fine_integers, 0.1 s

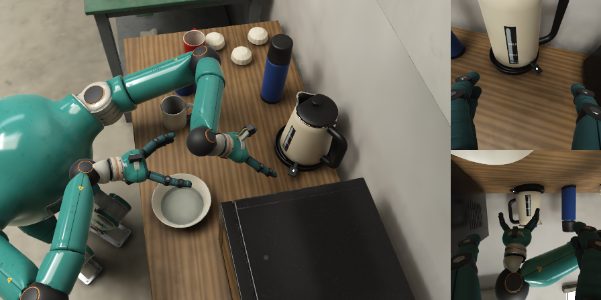R 420 194 196, 57 77 -28, -81 59 -1, 126, tips 0 -75 146, 12 74 147, -12 74 146. L 581 365 154, 42 62 -66, 83 -56 0, 126, tips 0 75 145, 12 -73 147, -12 -74 147. Camera 797 -200 1145, -26 44 -86, 83 55 3
42029,19447,19618,-8643,16959,6405,12610,0,-7547,14572,1151,7413,14658,-1152,7407,14639,58061,36505,15430,-22646,-12023,-10190,12610,0,7504,14539,1152,-7327,14662,-1151,-7367,14699

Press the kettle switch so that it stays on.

42056,19449,19596,-8643,16963,6400,12610,0,-7536,14577,1152,7402,14666,-1152,7397,14647,57278,35962,15926,-22651,-12059,-10119,12610,0,7511,14584,1151,-7370,14646,-1152,-7456,14690
